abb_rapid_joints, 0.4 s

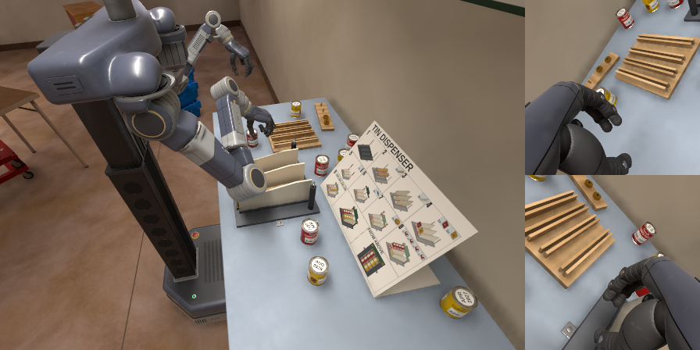R joints 3 38 -74 115 5 -107 63, 349 55 155, 0 -1 -100, 97 23 0, 34, tips 15 23 125, 23 71 126, 7 71 126, -10 40 66, -21 39 59. L joints 100 52 -50 104 82 -103 -39, 330 439 240, 0 0 -100, -87 49 0, 34, tips 15 -22 125, 23 -71 125, 6 -71 126, -10 -40 66, -21 -39 60. Torso joints 672. Base. Camera 247 -748 720, 9 71 -69, 98 -17 -5
T_ROB_R: MoveAbsJ [3.1,38.3,-73.8,115.4,5.0,-106.9,62.7], vmax, fine, tool0;
T_ROB_R: g_MoveTo 33.6;
T_ROB_R: Set_thumb [14.5,22.5,124.6];
T_ROB_R: Set_index [23.4,71.1,125.7];
T_ROB_R: Set_middle [6.5,71.3,125.6];
T_ROB_R: Set_ring [-10.0,40.0,66.0];
T_ROB_R: Set_little [-21.4,39.2,59.4];
T_ROB_L: MoveAbsJ [99.8,51.7,-50.3,104.5,81.9,-103.4,-39.5], vmax, fine, tool0;
T_ROB_L: g_MoveTo 33.8;
T_ROB_L: Set_thumb [15.3,-22.2,124.6];
T_ROB_L: Set_index [23.4,-70.9,125.5];
T_ROB_L: Set_middle [6.5,-71.2,125.8];
T_ROB_L: Set_ring [-10.0,-40.5,65.7];
T_ROB_L: Set_little [-21.1,-39.1,59.8];
Set_torso [671.5];
Set_base [0.0,0.0,0.0];

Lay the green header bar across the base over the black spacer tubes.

T_ROB_R: MoveAbsJ [-23.5,40.3,-67.2,101.2,0.5,-110.9,78.6], vmax, fine, tool0;
T_ROB_R: g_MoveTo 33.7;
T_ROB_R: Set_thumb [14.6,22.2,124.6];
T_ROB_R: Set_index [23.4,71.2,125.7];
T_ROB_R: Set_middle [6.5,71.2,125.9];
T_ROB_R: Set_ring [-9.6,40.1,66.4];
T_ROB_R: Set_little [-21.2,39.2,59.4];
T_ROB_L: MoveAbsJ [99.8,51.6,-50.4,104.5,81.8,-103.4,-39.5], vmax, fine, tool0;
T_ROB_L: g_MoveTo 34.1;
T_ROB_L: Set_thumb [15.4,-22.2,124.6];
T_ROB_L: Set_index [23.9,-71.4,125.6];
T_ROB_L: Set_middle [6.5,-71.3,125.8];
T_ROB_L: Set_ring [-10.0,-40.4,65.8];
T_ROB_L: Set_little [-21.2,-39.2,59.5];
Set_base [0.0,0.1,0.0];
